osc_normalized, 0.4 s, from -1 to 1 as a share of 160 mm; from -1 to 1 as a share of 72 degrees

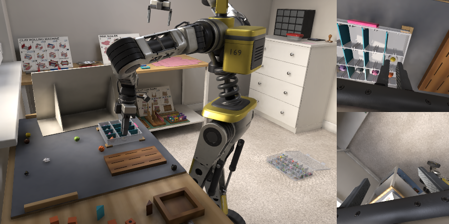R 586 -317 422, 15 0 -99, -88 -45 -13, 110. L 267 350 58, 8 11 -99, -82 57 0, 16. Base. Camera -460 1099 551, 52 -77 -37, -82 -57 1

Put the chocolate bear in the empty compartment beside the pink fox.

[0.000, 0.000, 0.000, 0.000, 0.000, 0.000, -1.00, 0.000, -0.015, 0.620, -0.114, 0.050, 0.001, 0.41, 0.000, 0.000, 0.000]
